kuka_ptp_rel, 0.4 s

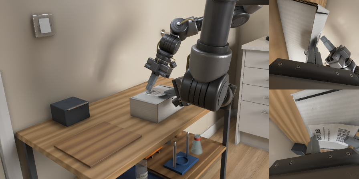R joints 53 2 -74 54 -48 -23 12, 582 59 905, 20 42 -88, -93 -20 -31, 0. L joints 8 5 -72 76 61 -21 -66, 487 36 897, 94 -6 -33, 33 7 94, 0. Torso joints 945. Base. Camera -248 773 1265, 75 -58 -32, -62 -79 -4

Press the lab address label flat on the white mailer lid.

R: PTP_REL {A1 -1.53, A2 0.09, A3 -0.77, A4 -0.36, A5 1.86, A6 0.03, A7 -1.13}
L: PTP_REL {A1 0.60, A2 0.39, A3 -0.62, A4 0.84, A5 0.35, A6 -1.13, A7 -0.06}
L: GRIP(12.1)
